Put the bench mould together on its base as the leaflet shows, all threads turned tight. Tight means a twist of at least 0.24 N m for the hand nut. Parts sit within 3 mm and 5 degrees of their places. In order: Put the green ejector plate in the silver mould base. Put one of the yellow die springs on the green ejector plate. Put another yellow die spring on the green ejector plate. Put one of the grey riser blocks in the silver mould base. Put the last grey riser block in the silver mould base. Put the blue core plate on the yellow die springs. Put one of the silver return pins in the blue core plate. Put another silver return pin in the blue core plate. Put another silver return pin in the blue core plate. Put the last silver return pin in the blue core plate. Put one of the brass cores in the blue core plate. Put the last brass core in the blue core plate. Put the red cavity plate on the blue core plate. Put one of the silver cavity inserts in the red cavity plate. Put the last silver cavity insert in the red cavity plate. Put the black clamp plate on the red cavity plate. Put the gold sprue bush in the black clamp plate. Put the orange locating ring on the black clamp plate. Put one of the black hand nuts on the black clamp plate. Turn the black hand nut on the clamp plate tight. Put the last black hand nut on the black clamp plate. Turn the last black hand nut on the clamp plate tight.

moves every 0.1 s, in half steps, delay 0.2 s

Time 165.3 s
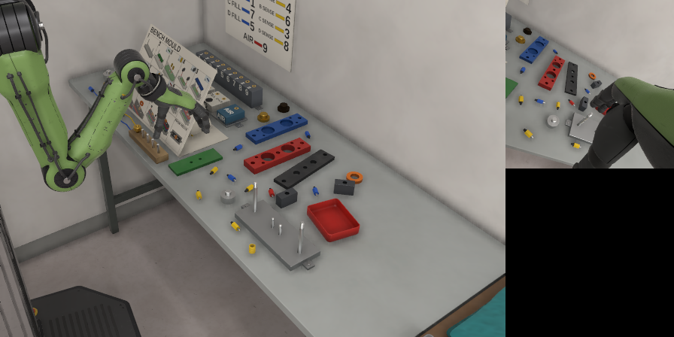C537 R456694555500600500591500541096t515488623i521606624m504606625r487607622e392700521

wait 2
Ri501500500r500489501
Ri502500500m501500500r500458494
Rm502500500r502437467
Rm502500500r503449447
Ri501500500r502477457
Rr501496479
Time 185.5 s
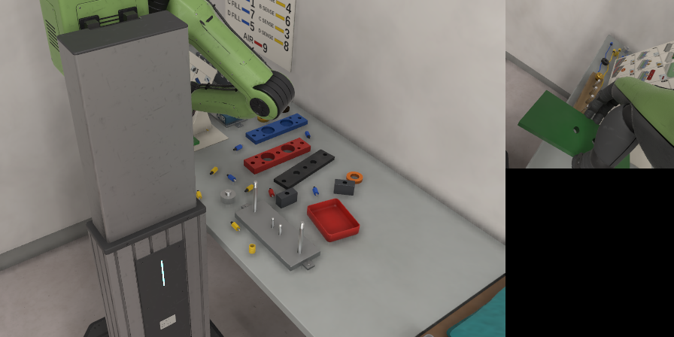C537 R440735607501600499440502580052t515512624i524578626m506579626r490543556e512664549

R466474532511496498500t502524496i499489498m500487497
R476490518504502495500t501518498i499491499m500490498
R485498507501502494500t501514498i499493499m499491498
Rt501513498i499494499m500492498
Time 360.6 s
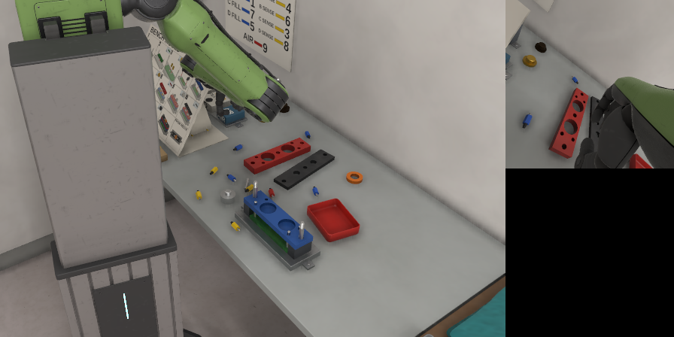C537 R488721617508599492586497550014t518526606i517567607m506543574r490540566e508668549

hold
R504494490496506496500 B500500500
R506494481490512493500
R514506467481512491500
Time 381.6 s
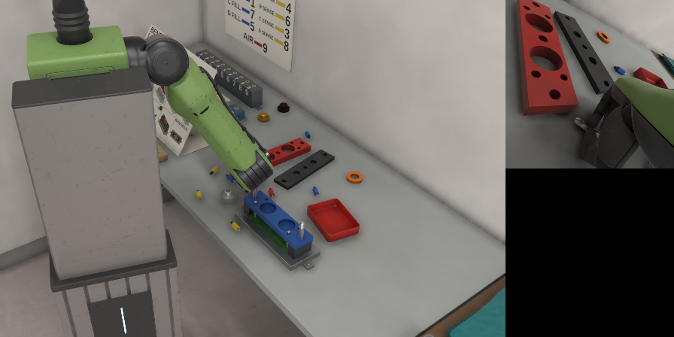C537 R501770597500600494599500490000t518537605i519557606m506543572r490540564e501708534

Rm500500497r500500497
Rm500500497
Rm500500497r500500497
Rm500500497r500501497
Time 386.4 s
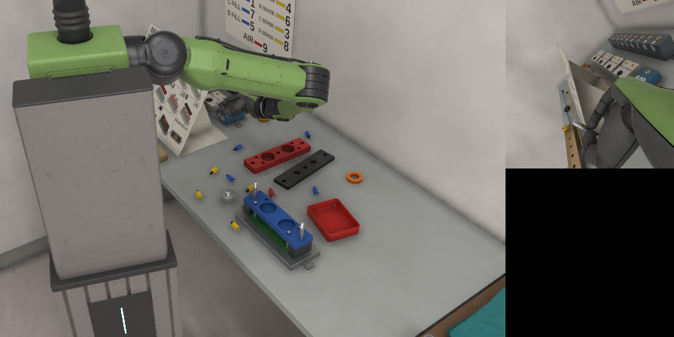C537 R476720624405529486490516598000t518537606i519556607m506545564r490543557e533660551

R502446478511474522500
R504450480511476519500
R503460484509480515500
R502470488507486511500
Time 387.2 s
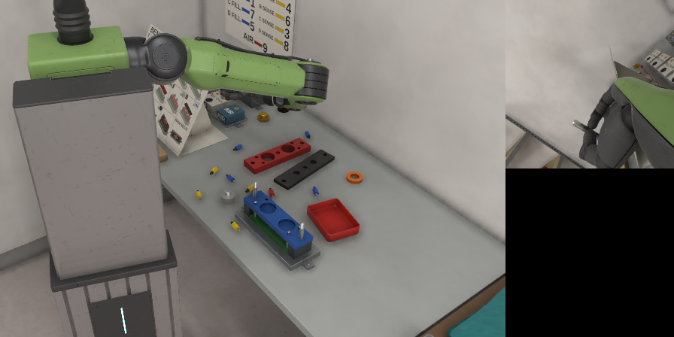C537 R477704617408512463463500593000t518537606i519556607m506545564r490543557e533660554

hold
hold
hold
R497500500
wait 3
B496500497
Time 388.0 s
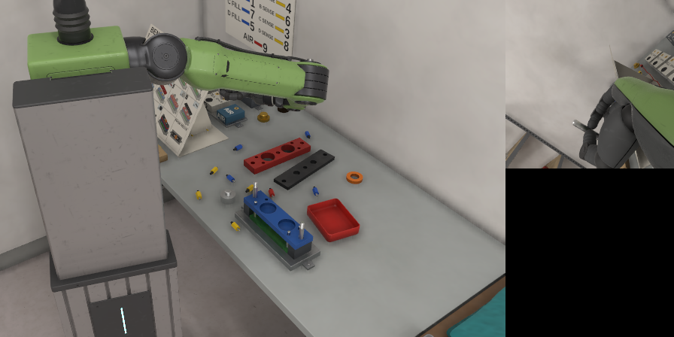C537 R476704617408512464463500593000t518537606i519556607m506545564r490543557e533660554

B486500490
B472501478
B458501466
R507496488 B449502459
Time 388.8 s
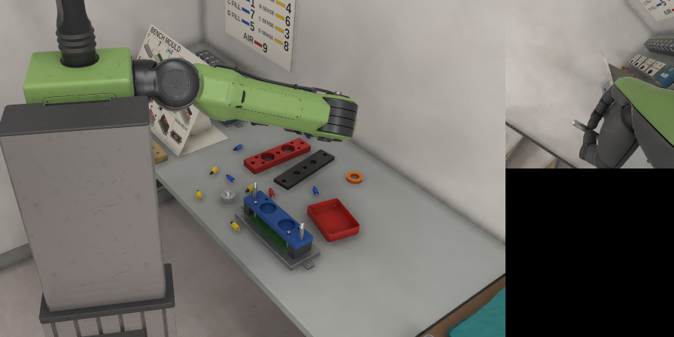C537 R502704573403512480479500598000t518537606i519556607m506545564r490543557e545660506

B465501473
B479501486
R496502509
hold
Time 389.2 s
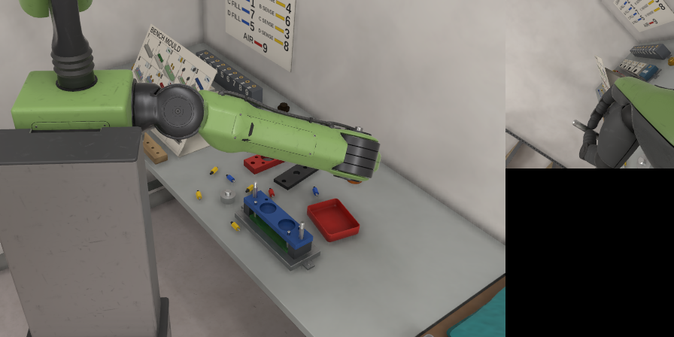C537 R510704554402512486486499599000t518537606i519556607m506545564r490543557e549660481

hold
hold
hold
hold
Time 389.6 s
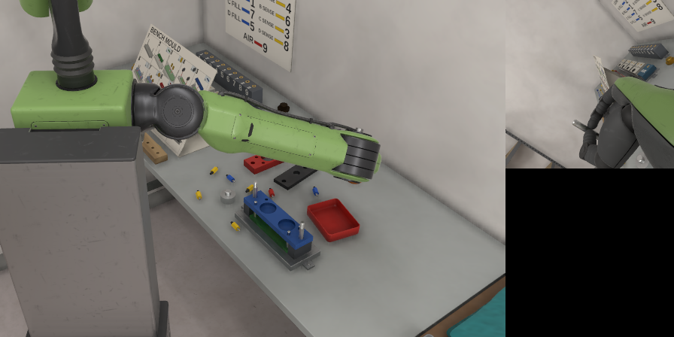C537 R509704556402512486486500599000t518537606i519556607m506545564r490543557e549660481

hold
hold
hold
hold
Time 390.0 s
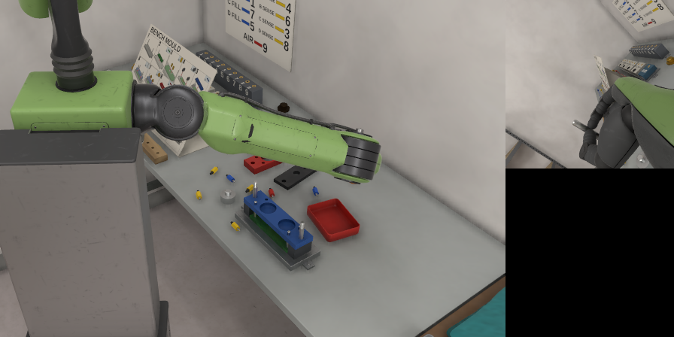C537 R509704556402512486486500599000t518537606i519556607m506545564r490543557e549660481

hold
R500510500e500510500
R499524502e500524500
R499536502e500536500
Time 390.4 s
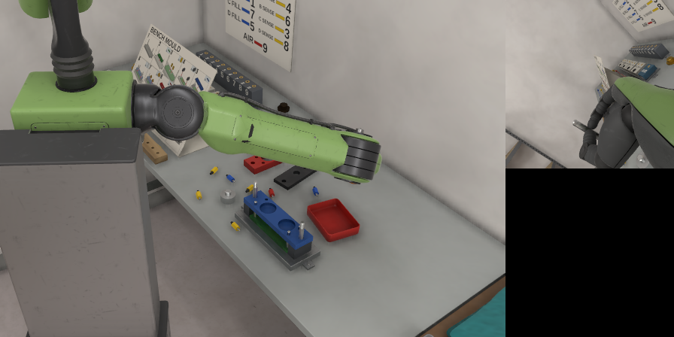C537 R509705556402512486486500599000t518537606i519556607m506545564r490543557e549660481

R500544500e500542500
R500554500e499548497
R499556502e500548496
R499550502e499546497
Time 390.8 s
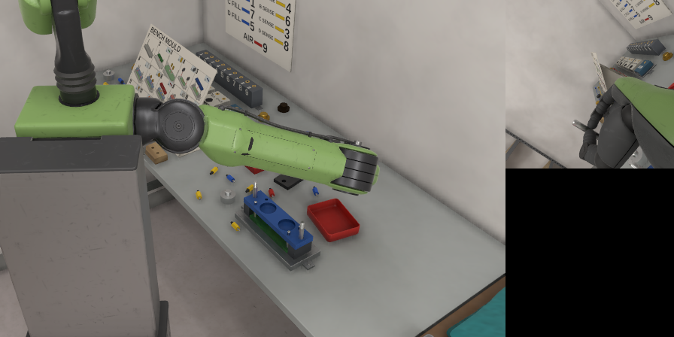C537 R509716556402512487487500599000t518537606i519556607m506545564r490543557e549670481

R499546502e500544500
R501548503e500544500
R501546503e500542500
R501546503e500544500
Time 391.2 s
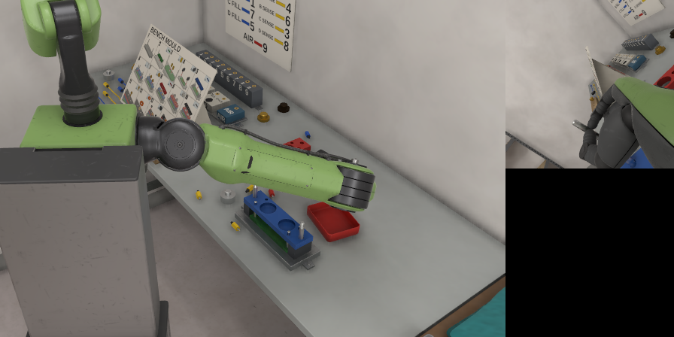C537 R509726556402512487487500599000t518537606i519556607m506545564r490543557e549680480

R499546502e500544500
R499546502e500544500
R499546502e500544500
R501540503e501542503
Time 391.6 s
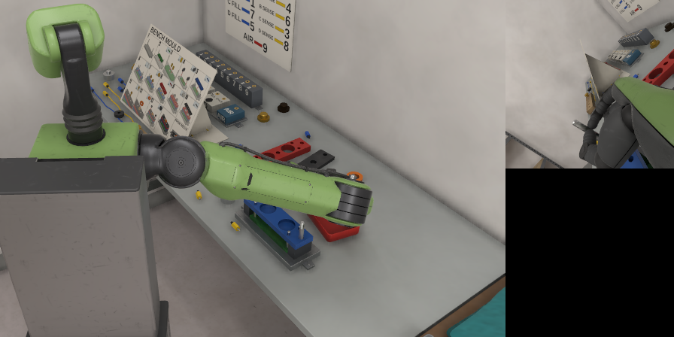C537 R509735555402512487487500599000t518537606i519556607m506545564r490543557e549690480

R501530503e500536504
R499516502e501520503
hold
hold
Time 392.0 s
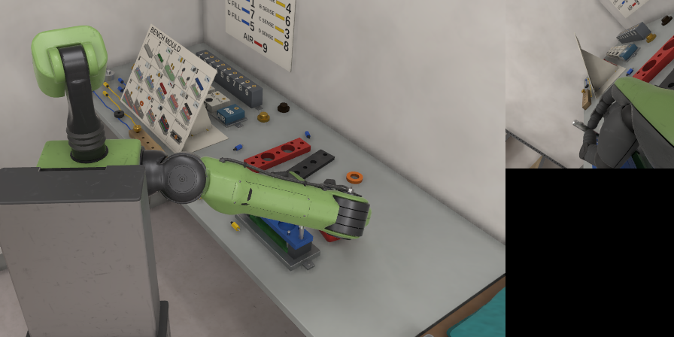C537 R509742556402512486486500599000t518537606i519556607m506545564r490543557e549697481

hold
hold
hold
R500506500499504502500
R497512501498508504500
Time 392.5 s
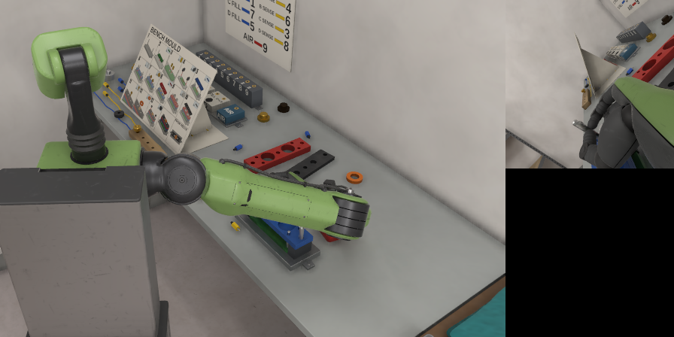C537 R509742556402512486486500599000t518537606i519556607m506545564r490543557e549697481

R497514501501508503500
R497514501502506501500
R499512502500506500500
R500510500
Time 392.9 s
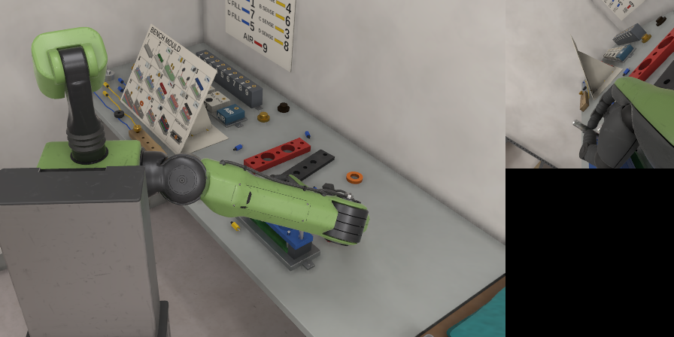C537 R509744556401510491491500600000t518537606i519556607m506545564r490543557e548700479

R500506500500502500500
R500504500500502500500
hold
hold
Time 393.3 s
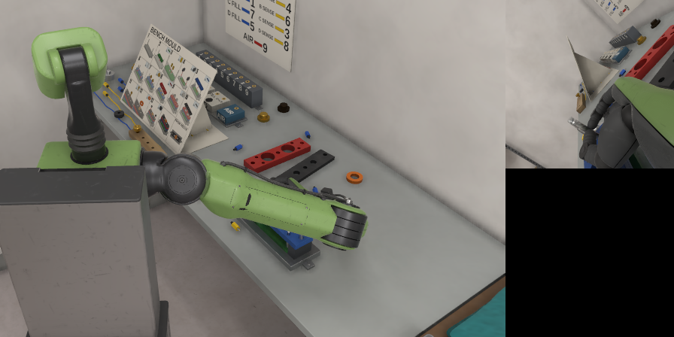C537 R509746556401510493493500600000t518537606i519556607m506545564r490543557e548702478

hold
R499502502500502500500
R499506502
R500508500500504500500
R500508500
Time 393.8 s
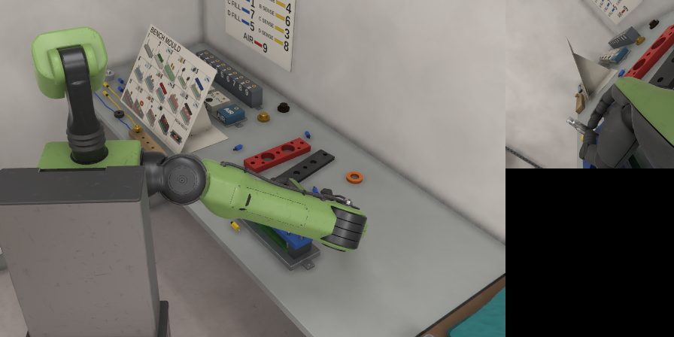C537 R509746557401510495495500600000t518537606i519556607m506545564r490543557e547702477

R501508498500504500500
R501508498
R501508498500504500500
R500506500
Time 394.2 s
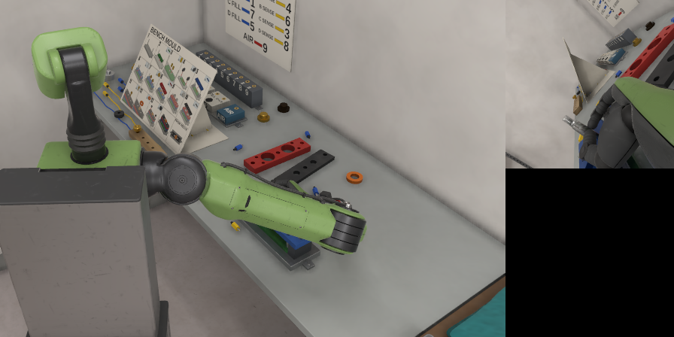C537 R509748557401510497497500600000t518537606i519556607m506545564r490543557e547704476

R500504500
hold
hold
R500500500
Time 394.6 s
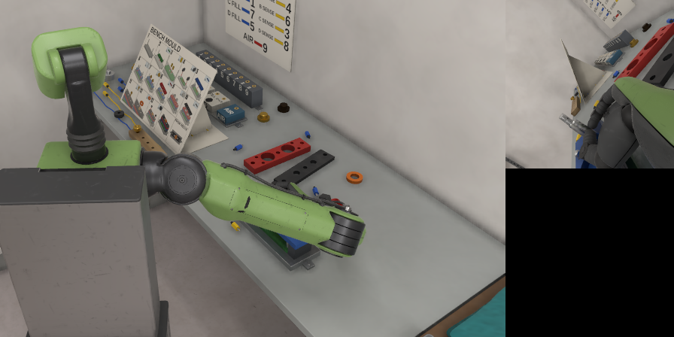C537 R509749557401510499499500600000t518538606i519556607m506545564r490543557e547704476

Rt500501500i500499500
Rt500499500i500501500
Rt500498500i500502500
Rt500496501i500504500
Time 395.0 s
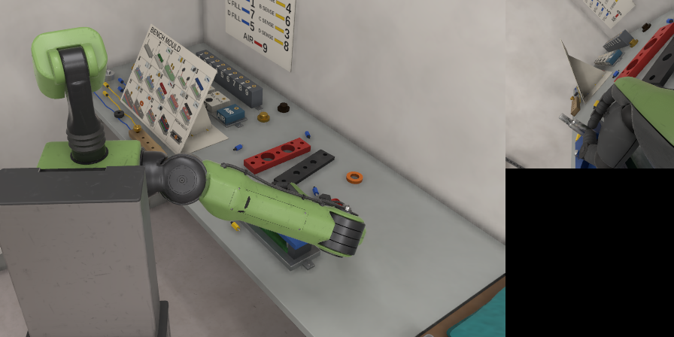C537 R509749557401510499499500600000t518537606i519557607m506545564r490543557e547704476

Rt500495500i500505500
hold
hold
hold
hold
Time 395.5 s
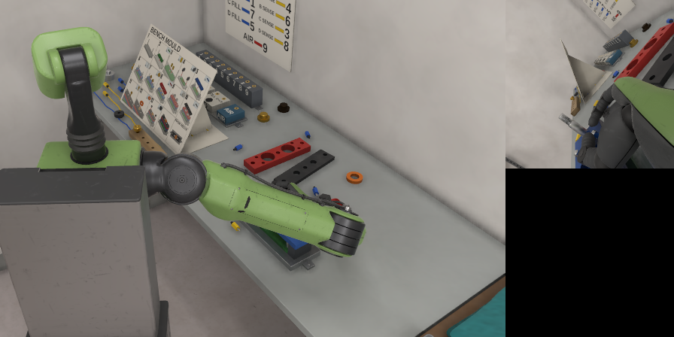C537 R509749557401510499499500600006t518532606i519561607m506545564r490543557e547704476

R500498500
R500488500e500488500
R500474500m500500502r500499501e500472500
R498462499i499501500m500499505r500499505e500462500
R498452499m500500506e501456503
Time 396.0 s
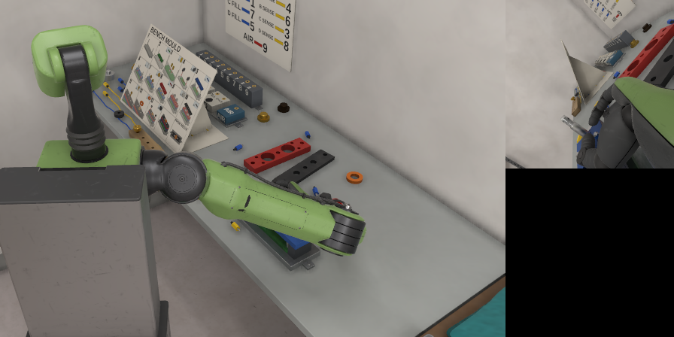C537 R509745557400510499499500600006t518532606i519561607m506544565r490542558e547702476

R498444499m500500506r500499506e502450505
R501448498m500500505r500499504e501452503
R499452497r500499503e502456501
R499452497r500500502e500456500
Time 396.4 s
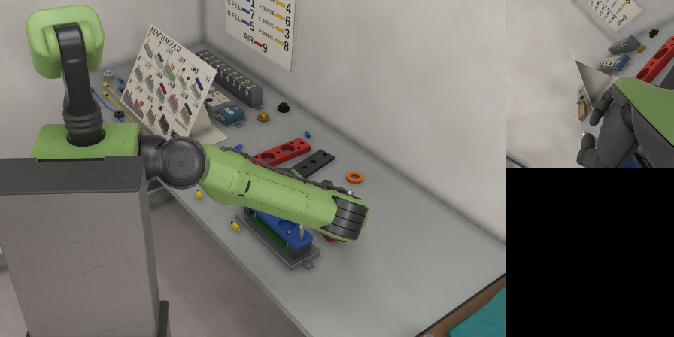C537 R509735557400510498498500600006t518532606i518563607m506544572r490541564e547691477

R499452497m500500501e500456500
R499452497r500500501e502456501
R499452497e502456501
R499454497e500456500
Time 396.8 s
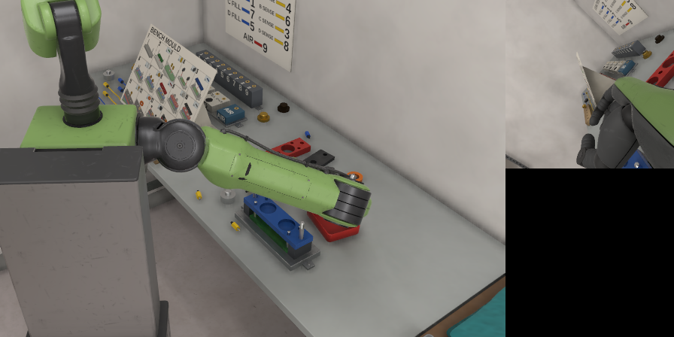C537 R509725557400509498498500600006t518532606i518563607m506544574r490541566e547681477

R499454497e500456500
R499452497e500456500
R498456499e500456500
R498464499e499460497
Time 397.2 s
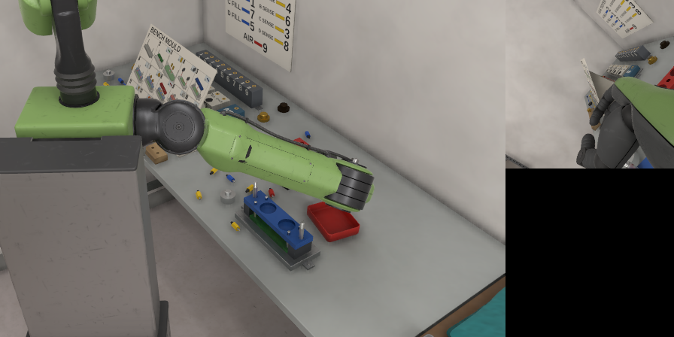C537 R509714557400510498498500600006t518532606i518563607m506544574r490540566e547671477

R499478497e499474497
hold
hold
hold
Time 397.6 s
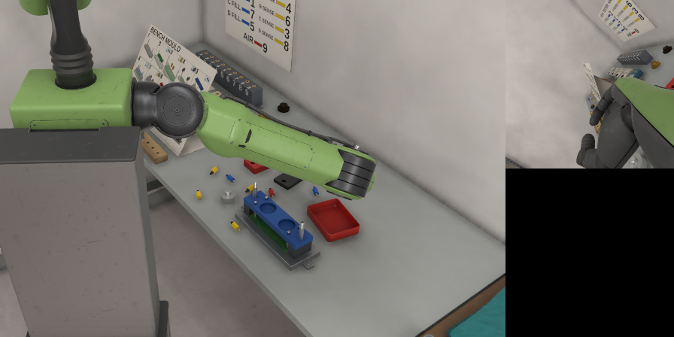C537 R509710556401510499499500600006t518532606i518563607m506544574r490540566e547666476

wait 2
Ri500500501
Rt500496506i499506508m500500507
Rt500482516i500520517m499504525
Rt499469518i503534516m498528545
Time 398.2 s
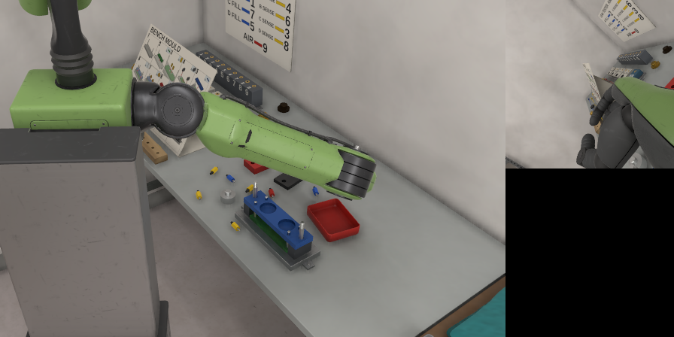C537 R509710556401510499499500600008t518531608i518564610m506543575r490540566e547666476

Rt499466511i505532508m500552542
Rt498474502i505519501m500553525
Rt498485497i504510498m502538506
Rm501518500
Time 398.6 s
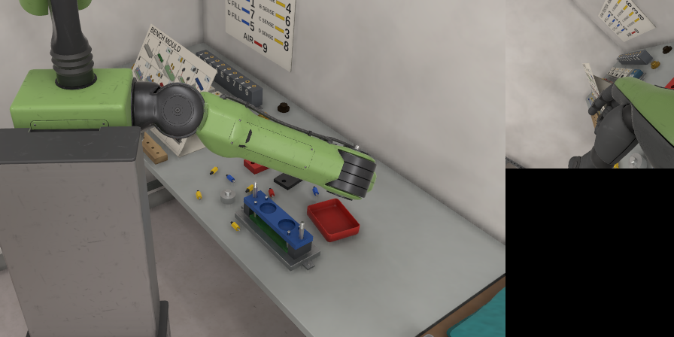C537 R509710557401510499499500600077t517498625i521600626m505580624r490540566e547666476

Rt499498499i501503499
hold
R496498505499500497500t500509501i500494501m500494500
R484492515498498490500t500517501i500488501m500488500
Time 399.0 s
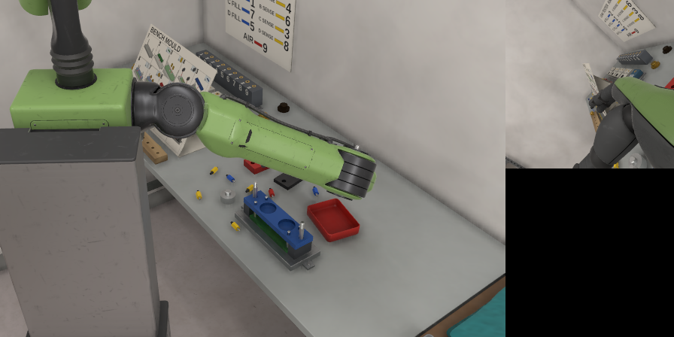C537 R509710557401510499499500600096t515488623i524606624m506606625r490540566e547666476

R469488527498496481500t500516501i500487501m500488500
R449488542499500475500t500514500i500489500m500488500
R436490551500506471500t500514500i500489500m500488500
R432494550503514470500t500513500i500489500m500488500
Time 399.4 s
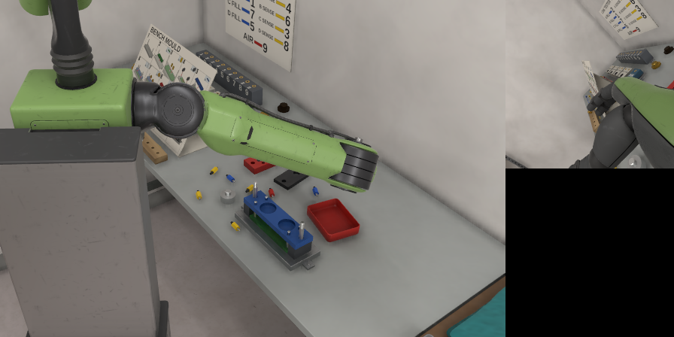C537 R503709562402522497498501600071t515506624i524591626m506593625r490540566e549659480

R435500542507520472500t500506500i500489500m500488500
R440502533509524476500t500503500i500490500m500490500
R448504526510528478500t500502500i500495500m500495500
R453504520511530481500t500499500i500499500m500499500
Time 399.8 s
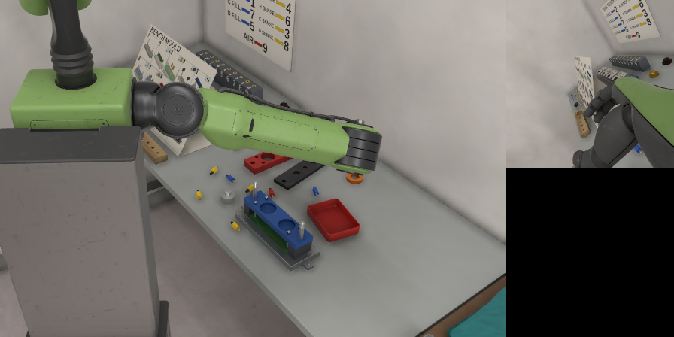C537 R489709572409541511510497599046t515517624i524578626m506578626r490540566e549657482

R460504514511532481500t500505499i500497499m500498499r500500499
R469502510509534480500t500499500i500499500m500499500r500499500
R475502506507534481500t500503500i500497500m500497500r500500499
R482500505506532483500t500499500i500500501m501500500r500500501
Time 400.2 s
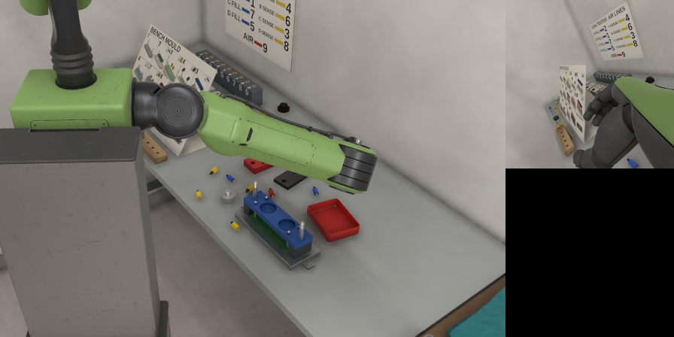C537 R481710576422552535532486594040t515519624i524574625m506575625r490540566e545670475

R486500507504532482500
R487502509501534480500i500501500
R483504512496532480500
R477508516490528480500
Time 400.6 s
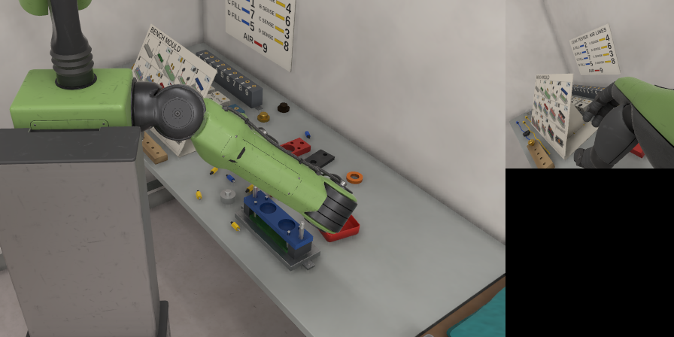C537 R478711578441560554552477582041t515519624i524574626m507575625r490540566e531691468

R467510522484520482500t500500501
R456512528480510482500
R447510532476500480500
R440510538476488480500m499500500
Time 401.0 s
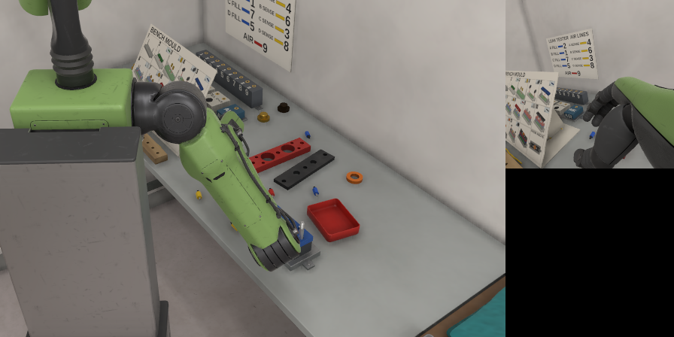C537 R472713583459573555561477576041t515518625i524574626m507575625r490540567e501714474

R441510540478480481500
R445512540479476479500
R453514538483474479500
R461518535488474479500
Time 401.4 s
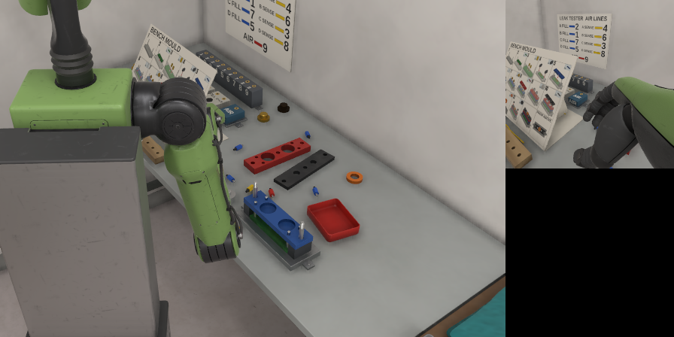C537 R460716591466586537548482586041t515519625i524574626m506575625r490540567e476721491

R468524529491476482500
R477530520496484489500
R486528511501490494500
R494518504
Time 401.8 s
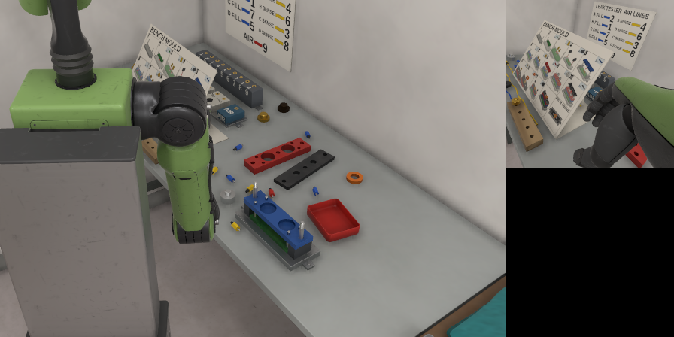C537 R453721597472593526530483594041t515519625i524574626m506575625r490540567e467720499

hold
hold
hold
hold
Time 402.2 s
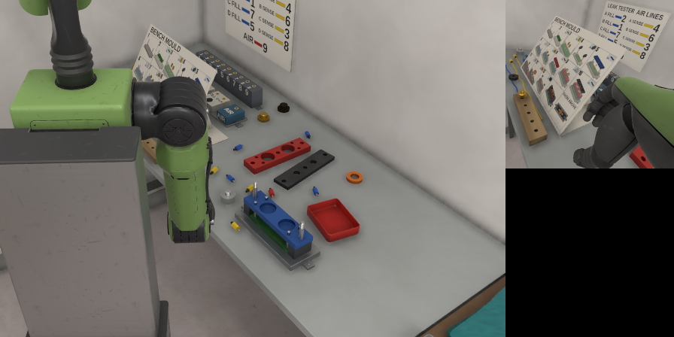C537 R453724597473593526528482594041t515519625i524574626m506575625r490540567e466720498

hold
hold
R502498501
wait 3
B503500502
B509500506
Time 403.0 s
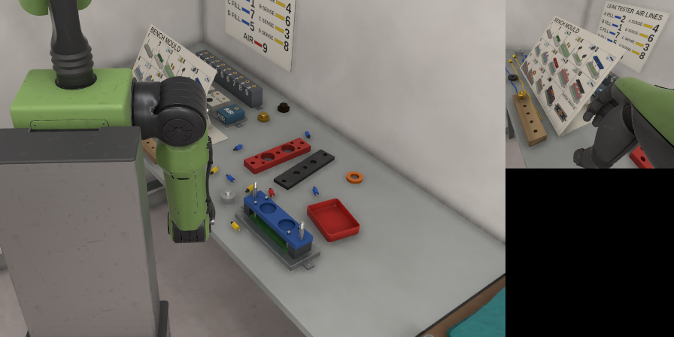C537 R453723597473593526528482594041t515519625i524574626m506575625r490540567e466720498

R499502502 B517500508
B526500510
B534500511
B541500515
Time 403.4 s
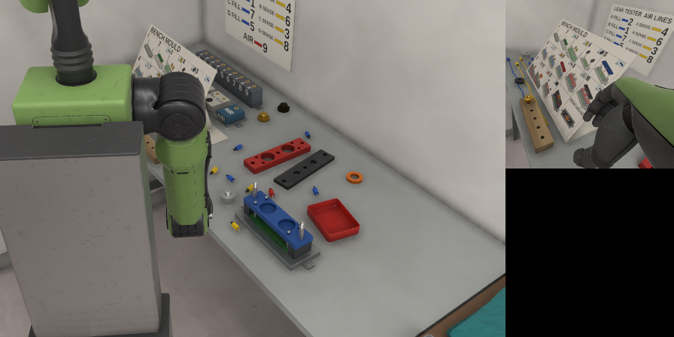C537 R446723605472593525524482595041t515519625i524574626m506575625r490540567e464720507

B548500520
B554500524
B559500528
R496502502 B563500533
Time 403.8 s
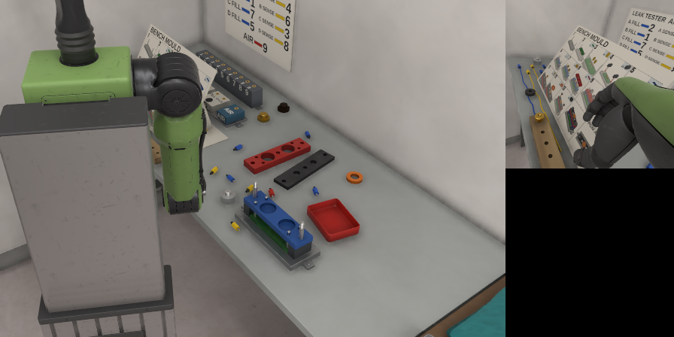C537 R432723627470593522516482597041t515519625i524574626m506575625r490540567e458720530

B566501537
B568501540
B569501540
B570501542
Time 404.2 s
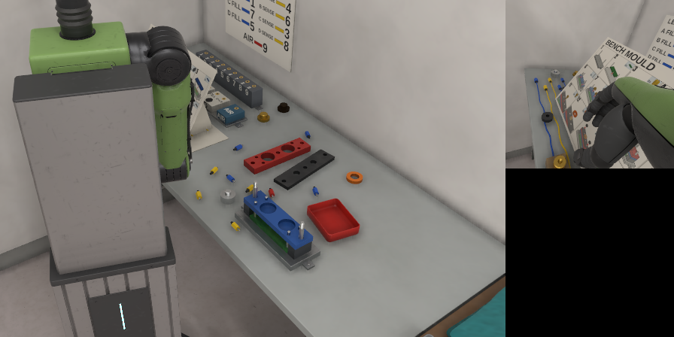C537 R409724655467593518505482598041t515519625i524574626m506575625r490540567e446720562

B568501543
B567501542
B564501541
B560501538
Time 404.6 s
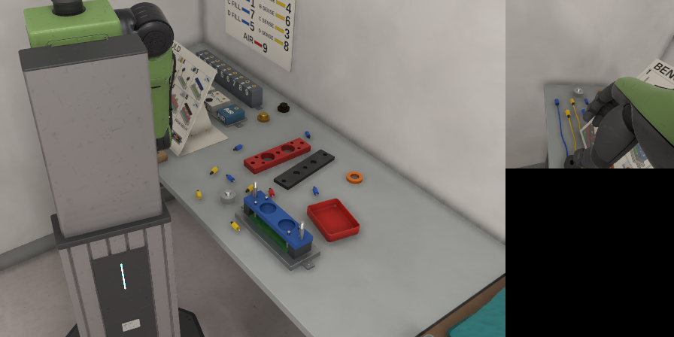C537 R378724685465593514492482598041t515519625i524574626m506575625r490540567e429720594

B555501535
B550501532
B543501528
B536500523
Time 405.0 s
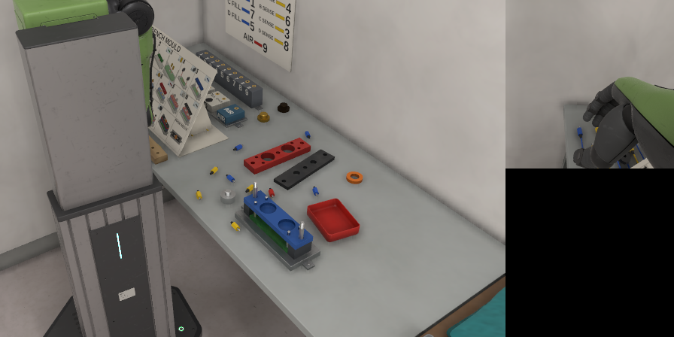C537 R353724702464593510482483597041t515519625i524574626m506575625r490540567e413720618

B528500517
R505496496 B520500513
B512500508
hold
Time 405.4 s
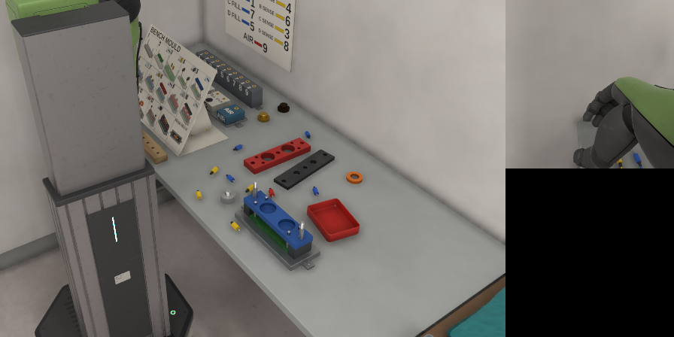C537 R341724710464593508477482596041t515519625i524574626m506575625r490540567e403720630

hold
hold
R500500500
hold
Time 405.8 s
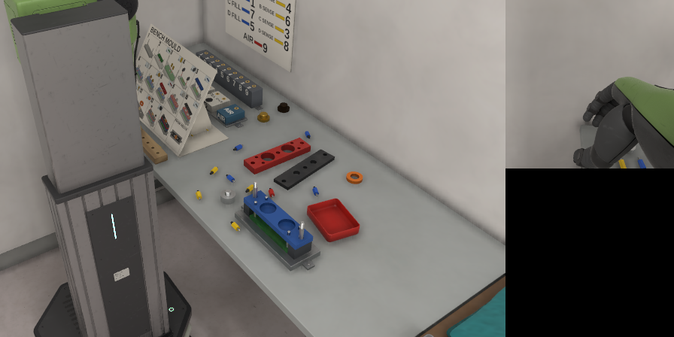C537 R341723710464593509477482596041t515519625i524574626m506575625r490540567e402720631

hold
hold
hold
R512494518499504496500
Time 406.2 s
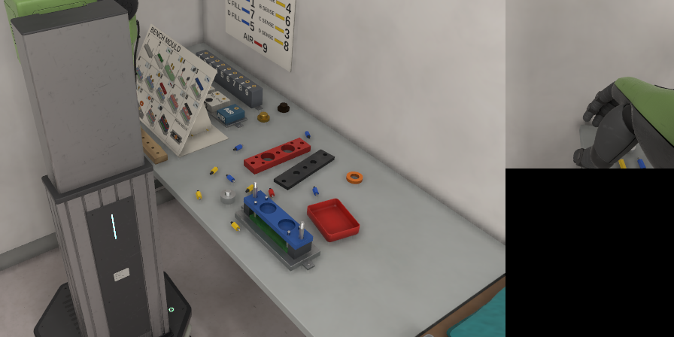C537 R341724710464593509477482596041t515519625i524574626m506575625r490540567e402720631

R527488540499508491500
R541492559498510487500
R551498574498514482500
R558504581499516481500
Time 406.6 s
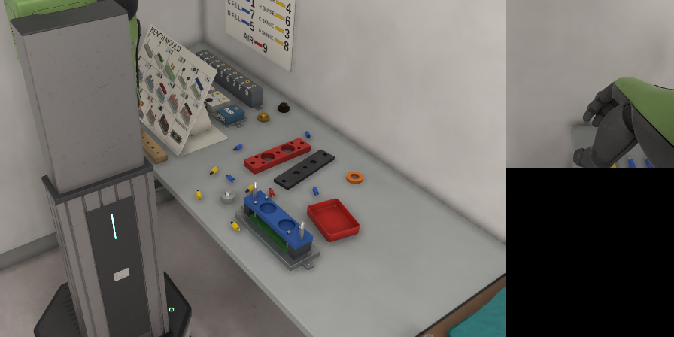C537 R346722718470595510481484597041t515519625i524574626m506575625r490540567e405718640

R561510585499514481500
R562514586498514480500
R562516586496512481500
R561522585496510481500
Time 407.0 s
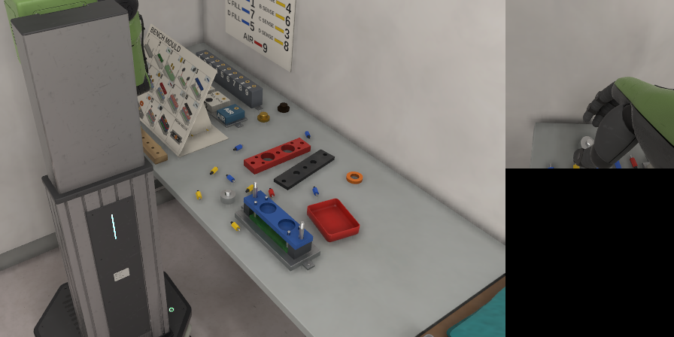C537 R361725738487599510491489599041t515519625i524574626m506575625r490540567e411712655

R559526583498508482500
R559532583498506482500
R557540580496504483500
R555550574497500485500
